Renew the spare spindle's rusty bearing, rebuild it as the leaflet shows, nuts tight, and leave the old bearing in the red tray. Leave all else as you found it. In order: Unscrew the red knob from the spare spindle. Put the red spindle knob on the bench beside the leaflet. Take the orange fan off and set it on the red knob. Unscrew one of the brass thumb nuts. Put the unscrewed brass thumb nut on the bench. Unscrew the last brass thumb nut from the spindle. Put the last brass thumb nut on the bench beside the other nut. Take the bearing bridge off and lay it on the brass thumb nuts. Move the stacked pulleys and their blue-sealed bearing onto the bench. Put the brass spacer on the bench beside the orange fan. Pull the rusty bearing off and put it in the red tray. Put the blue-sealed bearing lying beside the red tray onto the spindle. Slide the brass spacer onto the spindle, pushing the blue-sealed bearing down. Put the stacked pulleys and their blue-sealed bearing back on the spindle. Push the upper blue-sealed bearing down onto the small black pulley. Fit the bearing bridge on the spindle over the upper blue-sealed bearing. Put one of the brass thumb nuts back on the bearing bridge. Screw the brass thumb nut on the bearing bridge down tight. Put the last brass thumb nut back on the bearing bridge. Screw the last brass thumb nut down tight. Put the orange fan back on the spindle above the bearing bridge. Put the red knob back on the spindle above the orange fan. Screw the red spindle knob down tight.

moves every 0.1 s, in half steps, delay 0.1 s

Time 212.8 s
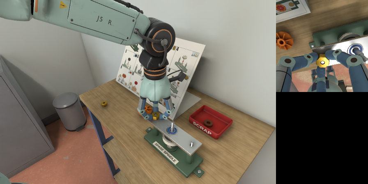C536 R509592344500600500486500401020t500482645i517505646m483508645e434498314

R498498498500522500500i477501490m516485490
R498498498500522500500
R498498498498524500500
R498498498498526500500i476503490m515483489
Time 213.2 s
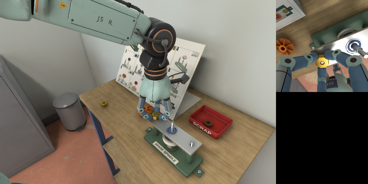C536 R509592344500600501471501404020t500483645i517504645m483510646e434498314

R498498498500540500500
R498498498500554500500i475505490m514481489
R498500500500484500500
Rt501513494i475507490m512478489
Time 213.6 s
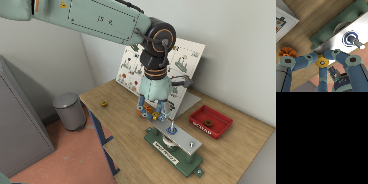C536 R509592344500600500448500414020t500483645i517503645m484512646e434498314

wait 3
R498500500500500500500
hold
R498500500
hold
R500500500500500500500
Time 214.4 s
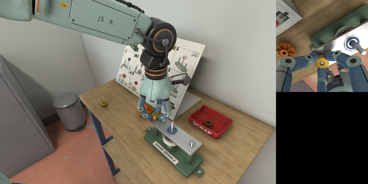C536 R509592344500600500464500407020t500483645i516506646m482510646e434498314

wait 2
R498500500
Rt500509496i484499493m514488492
Rt500503499i494500498m504495498
Rt500499500i501501500m499500500
Rt500497500i502502500m497501500
Rt500495500i504504500m495502500
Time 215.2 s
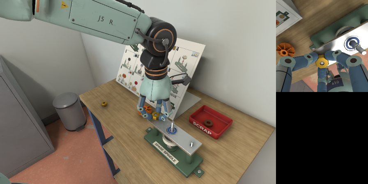C536 R509592344500600500464500407024t500481646i518506646m480511647e434498314

Rt500489500i509509500m491505500
Ri510509500m494504500
Rt500493501i506506501m497503500
Rm500501500
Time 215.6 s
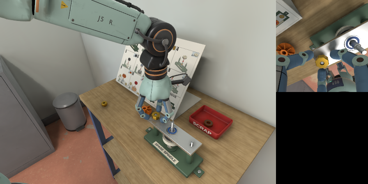C536 R509592344500600500464500407043t500471646i526515646m473515646e434498314

hold
R500496500
R498476500500502500500
R496458502500496500500
R485462512500466500500
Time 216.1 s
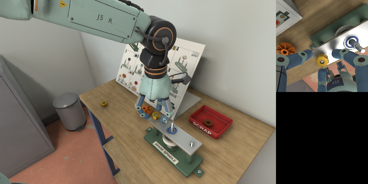C536 R509588344500600500464500407044t500470647i526515647m474515646e432497313

R473476524500434500500
R458498535500414502500
R449514543500402502500
R445522547500396500500
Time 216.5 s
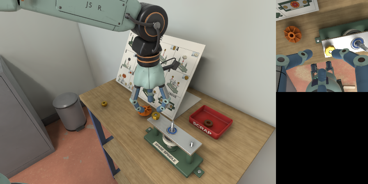C536 R502585350500600500514500401044t500470647i526515647m474515646e428495314

R443526547502396500500
R443526547502396502500
R443526547500396502500
R445526547500396502500
